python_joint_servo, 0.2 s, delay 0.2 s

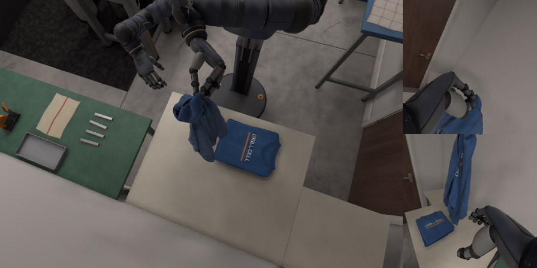R joints 28 53 2 112 94 -84 7, 474 -264 1320, -8 48 -87, 85 50 19, 75, tips 15 1 125, 21 92 126, 4 92 125, -12 93 122, -27 94 107. L joints 130 -6 -96 60 52 -109 162, 638 5 1662, 95 2 -32, 2 -100 0, 0, tips 13 -34 122, 22 -47 124, 9 -50 127, -13 -48 122, -27 -49 109. Torso joints 931. Base. Camera 862 130 2196, -22 -16 -96, -35 93 -8
right.servo_j([0.488, 0.926, 0.041, 1.950, 1.644, -1.458, 0.126])
right.gripper.move(0.075)
right.move_thumb(0.015, 0.001, 0.125)
right.move_index(0.021, 0.092, 0.126)
right.move_middle(0.004, 0.092, 0.125)
right.move_ring(-0.012, 0.093, 0.122)
right.move_little(-0.027, 0.094, 0.107)
left.servo_j([2.272, -0.108, -1.683, 1.039, 0.913, -1.906, 2.824])
left.gripper.move(0.000)
left.move_thumb(0.013, -0.034, 0.122)
left.move_index(0.022, -0.047, 0.124)
left.move_middle(0.009, -0.050, 0.127)
left.move_ring(-0.013, -0.048, 0.122)
left.move_little(-0.027, -0.049, 0.109)
torso.move(0.931)
base.move(0.000, 0.000, 0.000)

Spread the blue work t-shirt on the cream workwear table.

right.servo_j([0.480, 0.852, 0.005, 2.016, 1.638, -1.420, -0.083])
right.gripper.move(0.076)
left.servo_j([2.257, -0.113, -1.698, 1.006, 0.890, -1.885, 2.823])
left.move_thumb(0.019, -0.062, 0.110)
left.move_index(0.018, -0.029, 0.115)
left.move_middle(0.005, -0.037, 0.120)
left.move_ring(-0.012, -0.047, 0.122)
left.move_little(-0.028, -0.050, 0.109)
